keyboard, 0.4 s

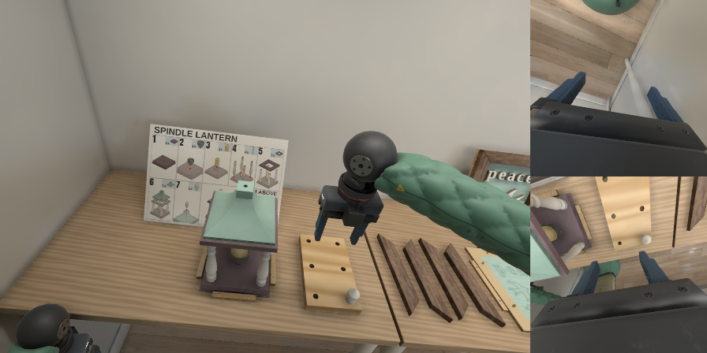R 209 441 404, 0 100 1, 100 0 -3, 70. L -388 850 272, 0 100 0, -99 0 -13, 110. Camera 1528, 7 59 80, 99 -12 0

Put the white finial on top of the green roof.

R> d61 f63 s20
